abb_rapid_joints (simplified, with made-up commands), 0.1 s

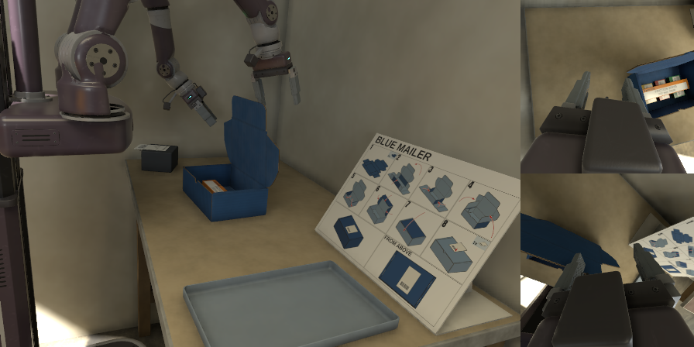R joints -12 17 19 90 -6 36 -23, 532 -100 1120, 32 0 -95, 61 -76 20, 92. L joints 23 20 29 117 -58 -34 16, 472 247 1006, 63 -25 -74, -37 -93 0, 60. Torso joints 780. Base. Camera -10 -1033 1235, 45 84 -29, 89 -45 8
T_ROB_R: MoveAbsJ [-12.4,17.3,18.6,89.8,-6.4,36.2,-23.2], v10, fine, tool0;
T_ROB_R: g_MoveTo 91.5;
T_ROB_L: MoveAbsJ [22.9,20.3,29.4,117.3,-57.6,-34.3,16.1], v10, fine, tool0;
T_ROB_L: g_MoveTo 59.8;
Set_torso [779.6];
Set_base [0.0,0.0,0.0];

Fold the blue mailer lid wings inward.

T_ROB_R: MoveAbsJ [-13.3,11.5,21.3,96.6,-8.0,31.6,-20.7], v300, fine, tool0;
T_ROB_R: g_MoveTo 91.6;
T_ROB_L: MoveAbsJ [22.9,20.3,29.4,117.4,-57.5,-34.3,16.0], v10, fine, tool0;
